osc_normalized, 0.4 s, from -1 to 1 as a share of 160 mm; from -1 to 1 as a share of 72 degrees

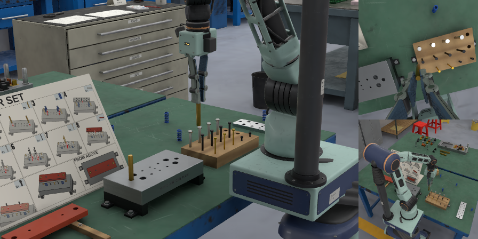R 348 -43 1024, 0 -1 -100, 0 -100 1, 11. Base. Camera -624 1220 1484, 60 -73 -32, -77 -63 -1

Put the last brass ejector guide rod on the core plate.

[-0.119, 0.537, 0.010, 0.000, 0.000, 0.000, 1.00, 0.000, 0.000, 0.000]
